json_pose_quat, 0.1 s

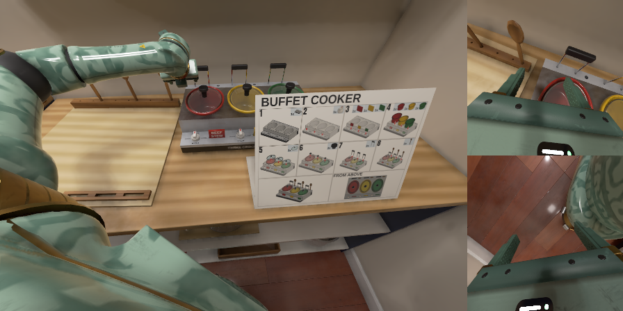R 83 -323 407, -26 0 -97, -1 100 0, 110. L 590 503 1018, 56 52 -64, 68 -74 -1, 78. Base. Head 30 50. Camera 157 39 1309, 56 32 -77, 50 -87 0
{"right": {"position": [0.083, -0.323, 0.407], "rotation": [0.130, 0.004, -0.992, 0.000], "gripper": 0.110}, "left": {"position": [0.590, 0.503, 1.018], "rotation": [0.156, -0.844, -0.327, -0.395], "gripper": 0.078}, "base": [0.000, 0.000, 0.000], "head": [0.525, 0.873]}

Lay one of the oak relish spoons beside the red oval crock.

{"left": {"position": [0.560, 0.543, 1.005], "rotation": [0.168, -0.838, -0.342, -0.390]}}
